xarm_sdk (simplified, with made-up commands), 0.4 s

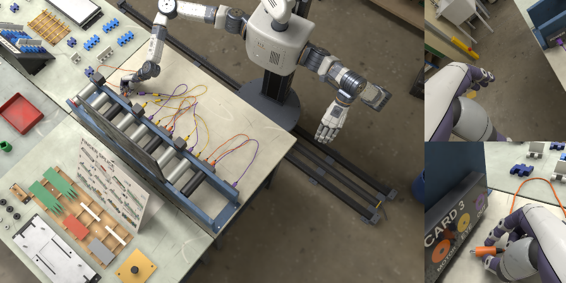R 594 -582 13, 60 -1 -80, -2 -100 0, 2, tips 17 33 124, 23 56 125, 6 44 71, -10 41 63, -21 39 57. L 450 400 417, 0 0 -100, -100 0 0, 96, tips 15 12 123, 21 -106 124, 4 -106 125, -13 -107 122, -28 -104 102. Base. Camera 1215 407 1880, -31 -22 -93, -52 85 -3
right.set_servo_cartesian([594.5, -581.6, 13.3, 179.9, -37.2, -1.3])
right.set_gripper_position(14)
right.move_thumb(16.6, 33.3, 123.8)
right.move_index(23.4, 56.0, 125.3)
right.move_middle(6.3, 43.8, 71.5)
right.move_ring(-9.7, 40.5, 63.0)
right.move_little(-20.8, 38.9, 57.0)
left.set_servo_cartesian([450.2, 399.5, 416.7, 180.0, 0.0, -89.9])
left.set_gripper_position(850)
left.move_thumb(15.1, 12.0, 123.1)
left.move_index(21.1, -105.7, 124.2)
left.move_middle(4.0, -106.2, 125.3)
left.move_ring(-12.5, -106.9, 121.5)
left.move_little(-28.1, -104.4, 102.2)
base.move(0.0, 0.0, 0.0)

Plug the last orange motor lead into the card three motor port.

right.set_servo_cartesian([591.2, -568.4, 40.2, 179.9, -37.1, -4.5])
right.set_gripper_position(0)
right.move_thumb(16.1, 44.5, 120.7)
right.move_index(18.1, 44.7, 121.0)
right.move_middle(6.3, 43.9, 66.5)
right.move_ring(-9.7, 40.5, 58.2)
right.move_little(-20.1, 39.9, 54.2)
left.set_servo_cartesian([450.5, 399.0, 417.0, 180.0, 0.0, -89.9])
